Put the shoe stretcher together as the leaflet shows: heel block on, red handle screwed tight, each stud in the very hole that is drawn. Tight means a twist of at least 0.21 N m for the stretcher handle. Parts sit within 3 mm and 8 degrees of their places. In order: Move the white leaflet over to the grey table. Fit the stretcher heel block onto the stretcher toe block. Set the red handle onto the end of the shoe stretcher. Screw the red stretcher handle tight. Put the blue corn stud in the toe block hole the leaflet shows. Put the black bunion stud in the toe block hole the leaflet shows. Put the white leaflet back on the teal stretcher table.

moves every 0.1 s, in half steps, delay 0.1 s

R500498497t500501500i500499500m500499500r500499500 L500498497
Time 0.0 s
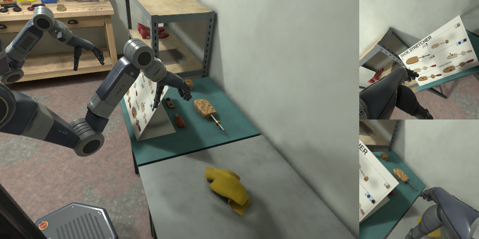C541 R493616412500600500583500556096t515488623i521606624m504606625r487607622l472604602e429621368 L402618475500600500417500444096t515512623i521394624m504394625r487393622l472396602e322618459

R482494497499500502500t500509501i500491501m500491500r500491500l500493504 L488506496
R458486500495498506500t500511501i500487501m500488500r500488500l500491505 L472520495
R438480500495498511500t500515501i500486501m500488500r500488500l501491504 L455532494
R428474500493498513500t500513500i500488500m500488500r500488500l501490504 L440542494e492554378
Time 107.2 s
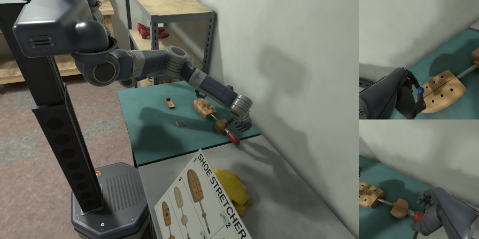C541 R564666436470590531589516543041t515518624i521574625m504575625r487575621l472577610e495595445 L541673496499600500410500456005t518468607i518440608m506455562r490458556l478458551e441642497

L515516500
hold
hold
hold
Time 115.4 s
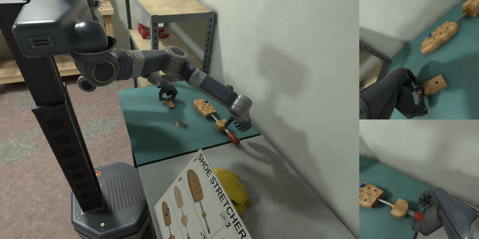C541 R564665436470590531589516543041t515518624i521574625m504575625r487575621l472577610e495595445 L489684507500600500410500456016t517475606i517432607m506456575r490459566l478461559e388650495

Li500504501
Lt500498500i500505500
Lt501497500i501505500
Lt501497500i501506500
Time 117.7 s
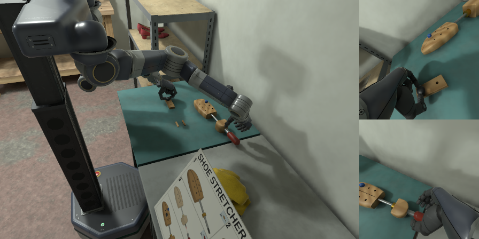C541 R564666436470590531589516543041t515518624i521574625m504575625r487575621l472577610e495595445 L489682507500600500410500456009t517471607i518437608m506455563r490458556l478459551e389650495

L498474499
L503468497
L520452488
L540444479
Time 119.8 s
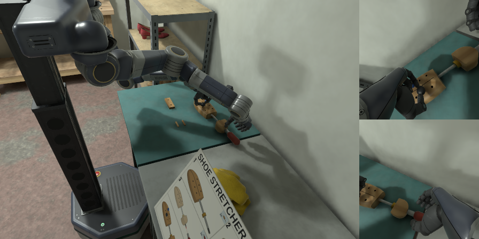C541 R564666436470590531589516543041t515518624i521574625m504575625r487575621l472577610e495595445 L536674484500600500410500457009t517470607i518437608m506455563r490458556l478459551e438643495

hold
L497502503498498499500
L499504502
L497504501500500500500
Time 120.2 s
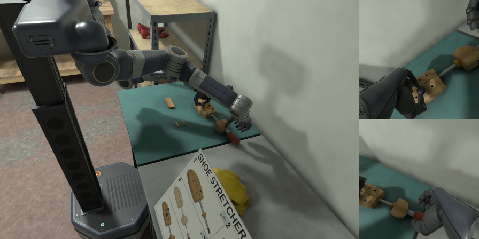C541 R564666436470590531589516543041t515518624i521574625m504575625r487575621l472577610e495595445 L535675485500600500410500456009t517470607i518437608m506455563r490458556l478459551e437643495

L497502501
L498504499
L498504499
hold
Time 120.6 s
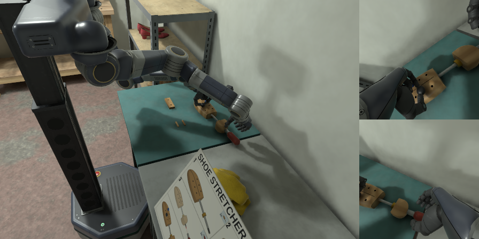C541 R564665436470590531589515543041t515518624i521574625m504575625r487575621l472577610e495595445 L535675485500600500410500456009t517471607i518437608m506455563r490458556l478459551e437643495

hold
L498502499
L496498499
hold
L498500499
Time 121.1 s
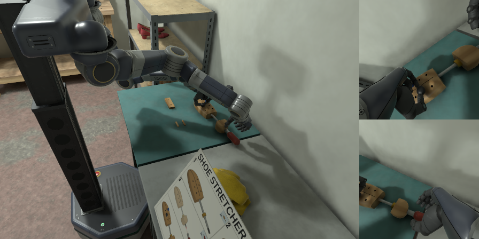C541 R564666436469590531589516543041t515518624i521574625m504575625r487575621l472577610e495595445 L535675484500600500410500456009t517471607i518437608m506455563r490458556l478459551e437643495

L498502499
L498504499
hold
L498506499
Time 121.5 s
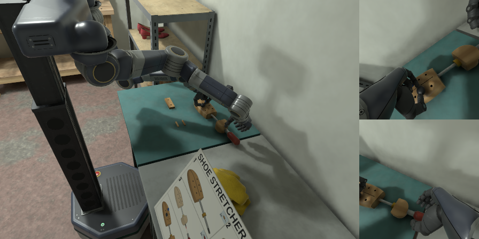C541 R564665436470590531589515543041t515518624i521574625m504575625r487575621l472577610e495595445 L535676484500600500410500456009t517471607i518437608m506455563r490458556l478459551e437643495

hold
L498500499500500500500
hold
hold
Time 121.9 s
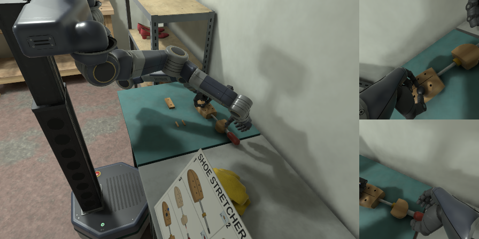C541 R564666436470590531589516543041t515518624i521574625m504575625r487575621l472577610e495595445 L535677484500600500410500456009t517471607i518437608m506455563r490458556l478459551e437644495

hold
L498500499
L498504499
L498506499
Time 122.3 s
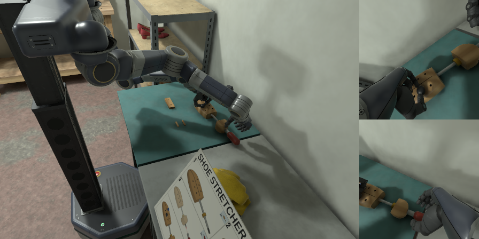C541 R564666436470590531589516543041t515518624i521574625m504575625r487575621l472577610e495595445 L535677484500600500410500456009t517471607i518437608m506455563r490458556l478459551e437644495

hold
hold
hold
L498502499
L498504499
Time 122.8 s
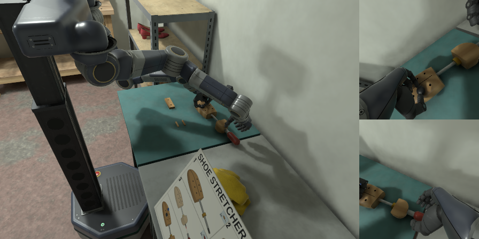C541 R564665436470590531589516543041t515518624i521574625m504575625r487575621l472577610e495595445 L535678484500600500410500456009t517470607i518437608m506455563r490458556l478459551e437644495

hold
hold
L498498499
hold
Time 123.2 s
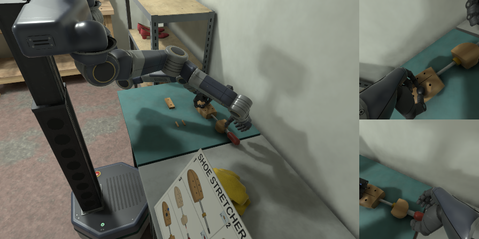C541 R564666436470590531589516543041t515518624i521574625m504575625r487575621l472577610e495595445 L535678484500600500410500456009t517470607i518437608m506455563r490458556l478459551e437644495

hold
hold
hold
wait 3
R493480484497500501500t500498500i500503500m500503500r500502500l500503500 Lt500496498i501505498r500499500
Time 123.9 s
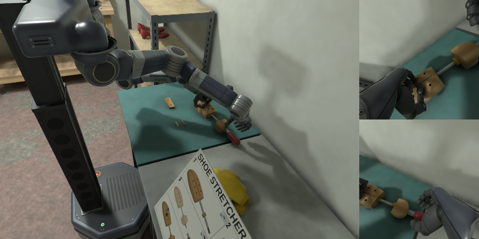C541 R564666436470590531589516543041t515518624i521574625m504575625r487575621l472577610e495595445 L535678484500600500410500456009t517470607i518437608m506455563r490458556l478459551e437644495

R491460468495498502500 Lt500499499i500502499
R488440454492498503500 Lt500501500i500499500r500501500
R484426442490498503500 L497494501t500503500i500498500r500501500
R482420437490496503500e517462490 L495470502t500505501i500496500
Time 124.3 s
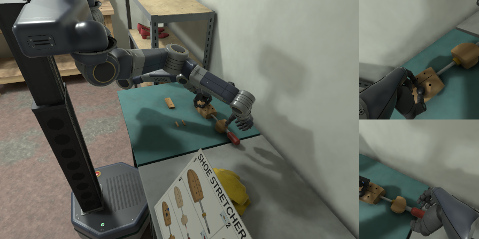C541 R562653426468591525588519543046t515517624i521577625m504577625r487577621l472580610e496590445 L535677484500600500410500456011t517471607i518436609m506455563r490458556l478459551e437644495

R483420435491496505500 L487448506t499505500i499495500m500500501l500500501
R483420435491496505500 L456456519500502500500t499511500i499488499m500501505r500501504l501502503
R482420437490496504500 L422478534t498508499m500502507r500501503l501502505
R482418437490496504500e521466474 L404492542500504500500t499506499i499493499m500502508r500501507l500501503
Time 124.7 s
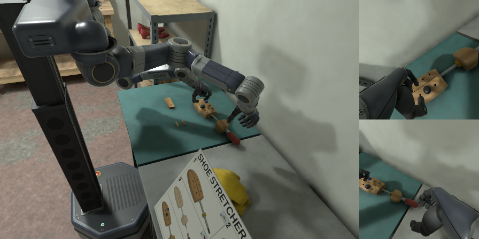C541 R559638413465592519587524543046t515517624i521577625m504578625r487577621l472580610e500583441 L529670487500600500410500457023t516480607i517428608m506456566r490459558l478460553e431646496

R482418437490498504500e523460470 L401498543t500501500m500500506l500501505
R483422435490498503500e524464466 L402500541501504503500m500500504r500500503
R483426433491496505500e523464459 L404502542501504503500r500500502l501500504
R482432426491496505500e522448455 L405502540499504502500r500500502l501500502
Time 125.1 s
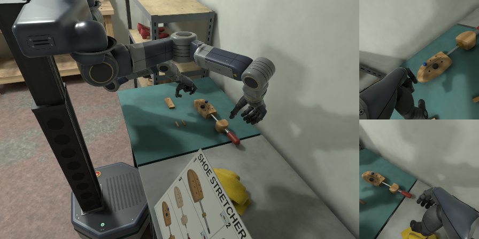C541 R555620398462592511585530543046t515517624i521577625m504578625r487577621l472580610e505574434 L507669496500600500408500460027t516483607i516424607m506457573r490460563l478461558e410651498

R482440420490496504500e517432453 L405500540499504502500m500500501
R481452413490496504500e515436446 L404500542r500500502
R481466406490496503500e515456439 L402502541502504501500
R483478403490496503500e517478436 L405500540
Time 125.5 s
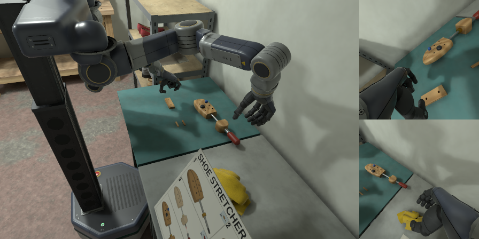C541 R551608379459591503583536543046t515517624i521577625m504578625r487577621l472580610e509561422 L486669505500600500407500462027t516483607i516424607m506457574r490460565l479461559e388650495

R483490401490498503500e518498432 L404500542500504500500
R484500399490498503500e517506429 L405500544
R483504401490496503500e514506428 L408502547499502502500
R483504401490496503500 L411502551499502502500
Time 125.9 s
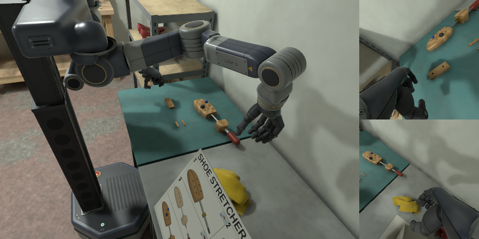C541 R548607357457590496581541542046t515517624i521577625m504578625r487577621l472580610e512561406 L465669515500600500406500465027t516483607i516424607m506457574r490460566l479461559e367641488

R483504401490498503500 L413502556500502500500
R483504401490498503500 L416502559
R483506401493498502500 L417502562
R483506401493498502500e488502411 L420502567
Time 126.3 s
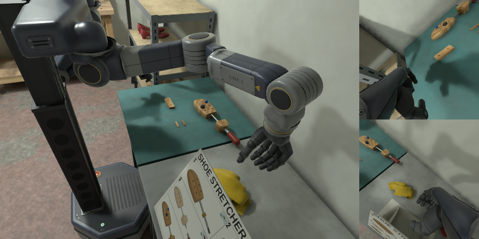C541 R544608331454588489579546541046t515517624i521577625m504578625r487577621l472580610e513564388 L444670529500600500406500466027t516483607i516424607m506457574r490460566l479461559e355632481

R483504407490496503500e483500418 L421504570e476478501
R487502430 L423504570e479484509
R492500456496498500500 L427504570e487490510
R495498481 L440502558
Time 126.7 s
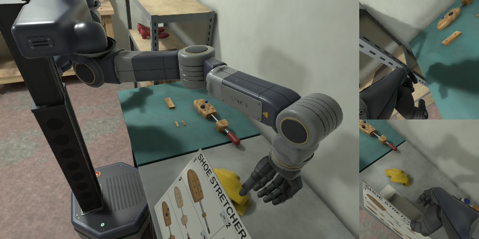C541 R542609315453587484577549540046t515517624i521577625m504578625r487577621l472580610e509564372 L429670542500600500406500466027t516483607i516424607m506457574r490460566l479461559e351628482

R497498497 L455502542502500501500
L474502522
hold
hold
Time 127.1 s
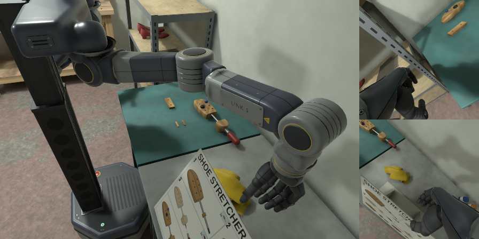C541 R542609314453587483577550540046t515517624i521577625m504578625r487577621l472580610e509564372 L422670550500600500406500466027t516483607i516424607m506457574r490460566l479461559e350627483

hold
hold
hold
L497502501
R497498503 L497502503
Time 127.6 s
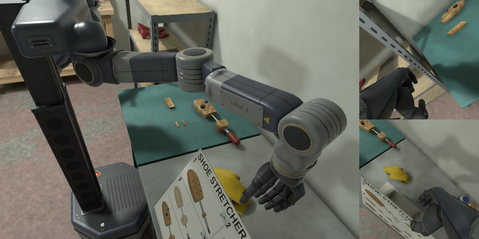C541 R542609314453587483577550540046t515517624i521577625m504578625r487577621l472580610e509564372 L422671550500600501406500466027t516483607i516424607m506457574r490460566l479461559e350627483

hold
hold
hold
R487514495498502499500t500505500i500496500m500496500r500495500l500496500
R477530489
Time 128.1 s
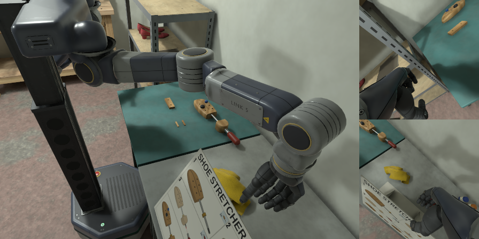C541 R542610314453587483577550540046t515517624i521577625m504577625r487577621l472580610e509565373 L421671550499600501406500466027t516483607i516424607m506457574r490460566l479461559e350627483

R471542486t500505500i500496500m500496500
R469548486t500504500i500496500m500496500r500496500l500496500
R470546488501502498500i500496500m500496500r500496500l500496500
R473538492t500503500m500496500r500496500l500496500
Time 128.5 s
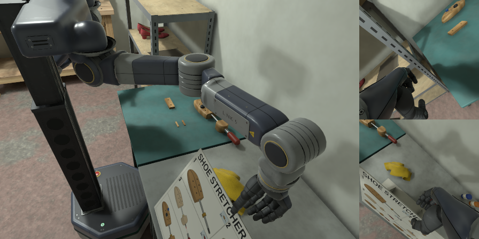C541 R535621310453587484578549538034t515523624i521571625m504571625r487570621l472574610e510570374 L422671550499600501406500466027t516483607i516424607m506457574r490460566l479461559e350628483

R479534494t500503500i500496500m500496500r500496500l500495500
R483528495t500503500m500496500r500496500l500495500
R488516497t500503500i500496500m500496500r500496500l500495500
Rt500503500i500496500m500496500r500496500l501494500
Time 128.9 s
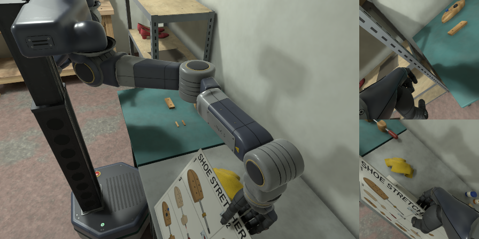C541 R532627309453587484578549538026t515526624i521567625m504567625r487566621l472568610e511574374 L422671550499600501406500466027t516483607i516424607m506457574r490460566l479461559e350628483

Rt500503500m500496500r500496500l501494500
Rt499503500i500496500m500496500r500496500l500494500
Rt499504500i500496500m500496500r500496500l500494500
Rt500504500m500496500r500496500l500494500
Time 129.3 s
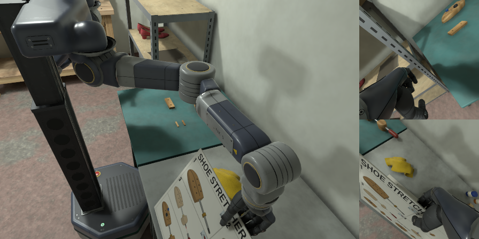C541 R532627309453587484578549538018t515530624i521562625m504562625r487561621l472561610e511574374 L422671550499600501406500466027t516483607i516424607m506457574r490460566l479461559e350628483

Rt500504500i500496500m500496500r500496500l500494500
Rt500504500i500496500m500496500r500496500l500494500
Rt500504500i500496500m500496500r500496500
Rt500504500i500496500m500496500r500496500
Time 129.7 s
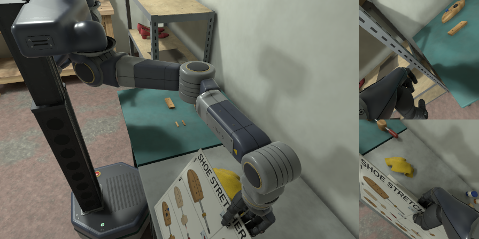C541 R532627309453587484578549538008t515534624i521558625m504557625r487556621l472554610e511574374 L422671550499600501406500466027t516483607i516424607m506457574r490460566l479461559e350628483

Rt500504500i500496500m500495500r500496500
Rt500504500i500496500m500495500r500496500
Rt500504500i500495500m500496500
Rt500504500i500501500m500501500
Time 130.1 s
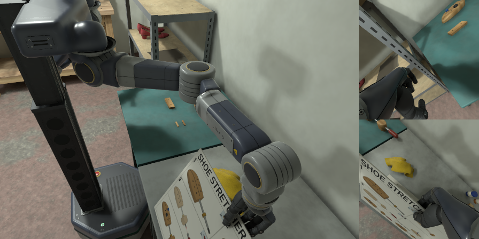C541 R532627309454587484578549538001t515538624i521555626m504553626r487552621l472553610e511574374 L422671550499600501406500466027t516483607i516424607m506457574r490460566l479461559e350628483

Rt501515494i499492497m500496498r500497500l500497500
Rt504531484i499484492m501491495
R496498500t506541474i498476487m501486492r501493497
R496498500t506539476r502492496
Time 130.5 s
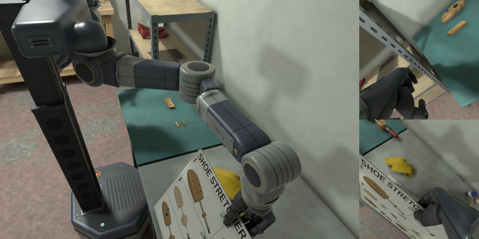C541 R532627309454587484578549538000t516541623i523554625m504552625r487551622l472550610e511574374 L422671550499600501406500466027t516483607i516424607m506457574r490460566l479461559e350627483

R496498500i496476488r502492496l500499500
hold
Rm500487493
hold
R488490497e499488502
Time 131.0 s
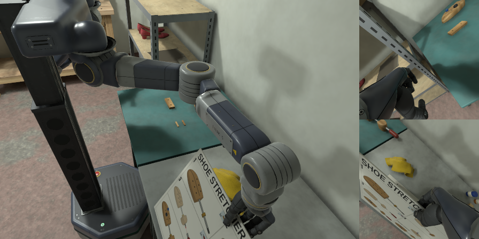C541 R531627309454587484578549539000t516541623i521553625m506552625r487550622l472550610e511574374 L422671550499600501406500466027t516483607i516424607m506457574r490460566l479461559e350627483

R471476493
R461452495
R462426502
R466422527 L497502501
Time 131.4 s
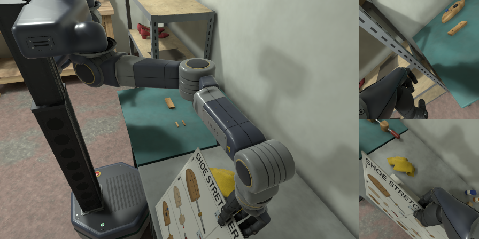C541 R525618307454587484579549538000t517541624i521554626m506551625r488547620l472549610e510569374 L422671550499600501406500466027t516483607i516424607m506457574r490460566l479461559e350628483

R463438561i498475487r501497499e514472563
R464462587e515470592
R465482600e509470607
R463494604e500468608
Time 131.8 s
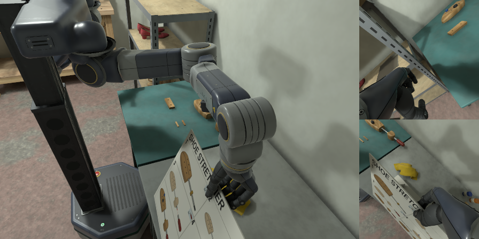C541 R518609321454587483579548538000t517541624i520554626m506551625r489547621l472549610e513562393 L422671550499600501406500466027t516483607i516424607m506457574r490460566l479461559e350627483

R463500604e490468606
R462500601e484480606
R461498603t503539476i499475486e480496604
R463498604499498502500e472500603
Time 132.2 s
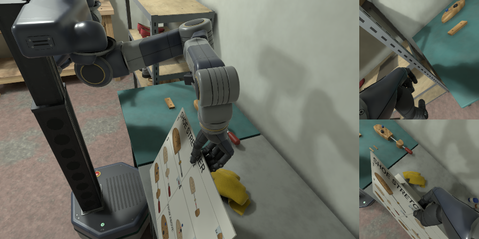C541 R509609347454587484579548538000t517541624i520554626m506551625r489546621l472549610e510558416 L422671550499600501406500466027t516483607i516424607m506457574r490460566l479461559e350627483

R464498602e464504602
R464498602e456508601
R464498602e444506603
R464500602e424484599
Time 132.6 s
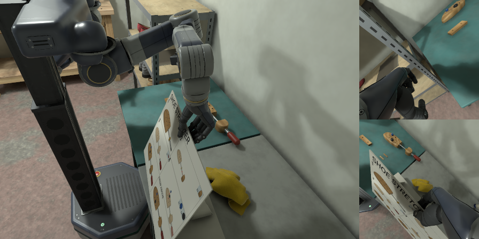C541 R501610370455587483578548539000t517541624i520554625m506551625r489547621l472549610e500558439 L422671550499600501406500466027t516483607i516424607m506457574r490460566l479461559e350627483

R462500601e412486596
R463498599e408508591
R465498600e400524583
R465498600e390532577
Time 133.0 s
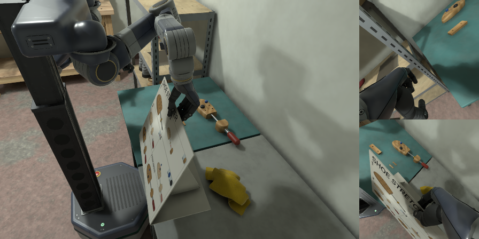C541 R493610393454587483578549539000t517541624i520554625m506551625r489547621l472549610e478559460 L421671550499600501406500466027t516483607i516424607m506457574r490460566l479461559e350628483

R465500600e382540565
R463500599e372540552
R463498599
R465498600e363536521
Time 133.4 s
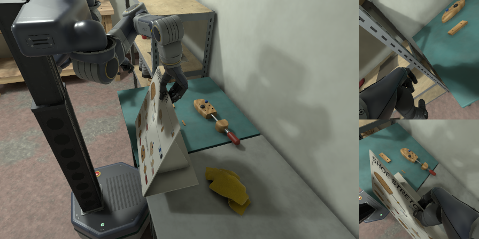C541 R486610413454587483578549539000t517541624i520554625m506551625r489547621l472549610e449569472 L421671550499600500406500466027t516483607i516424607m506457574r490460566l479461559e350627483

R465500600e367532503
R464500597t502539476r500498499e378538493
R465500598e393542483
R465498598e406534476
